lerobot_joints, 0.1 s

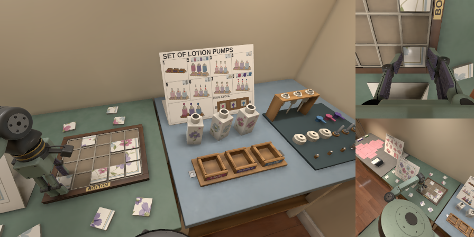R joints -99 96 81 117 80 95 70, 554 274 34, 0 0 -100, -100 -1 0, 55. Torso joints 598. Base. Camera 237 -19 513, 72 -17 -68, -23 -97 0
{"j1.pos": -98.8, "j2.pos": 96.2, "j3.pos": 80.8, "j4.pos": 117.0, "j5.pos": 80.2, "j6.pos": 95.5, "j7.pos": 70.1, "grip.pos": 45, "t1.pos": 597.9, "forward.pos": 0.0, "left.pos": 0.0, "turn_left.pos": 0.0}

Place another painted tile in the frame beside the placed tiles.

{"j1.pos": -100.1, "j2.pos": 96.8, "j3.pos": 79.2, "j4.pos": 117.3, "j5.pos": 78.9, "j6.pos": 96.1, "j7.pos": 70.7, "grip.pos": 51, "t1.pos": 598.0, "forward.pos": 0.0, "left.pos": 0.1, "turn_left.pos": 0.0}
